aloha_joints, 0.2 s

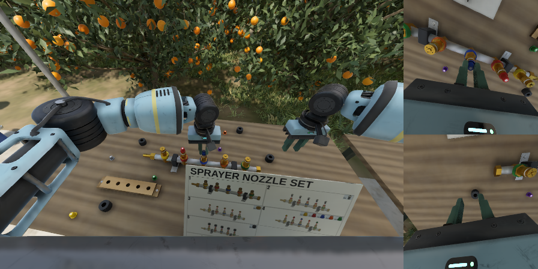R joints 120 60 -108 104 94 -81 43, 471 -341 167, 0 0 -100, 0 100 0, 34. L joints 106 9 -96 84 88 -83 75, 482 -9 130, 0 0 -100, 0 100 0, 14. Torso joints 471. Base. Camera 150 0 572, 69 0 -72, 0 -100 0
[1.843, 0.165, -1.678, 1.466, 1.539, -1.455, 1.303, 0.13, 2.086, 1.048, -1.883, 1.820, 1.635, -1.414, 0.749, 0.30, 0.471, 0.000, 0.000, 0.000]

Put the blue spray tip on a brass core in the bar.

[1.841, 0.165, -1.678, 1.464, 1.538, -1.453, 1.302, 0.31, 2.086, 1.048, -1.883, 1.819, 1.636, -1.414, 0.749, 0.30, 0.471, 0.000, 0.000, 0.000]
